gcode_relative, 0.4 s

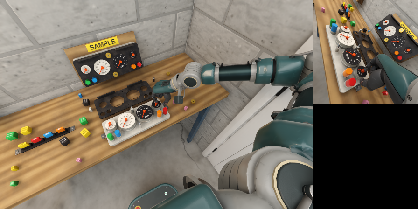R 455 -212 71, 3 2 -100, 71 70 4, 13, tips 15 27 125, 15 66 125, 7 44 74, -10 40 66, -21 39 59. Base. Camera 113 -32 600, 52 -24 -82, -43 -90 0

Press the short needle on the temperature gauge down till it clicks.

G91 G1 X3.4 Y5.4 Z14.0 A0.0 B0.0 C0.0 S12.8
M100 (base) 0.0 0.0 -0.1
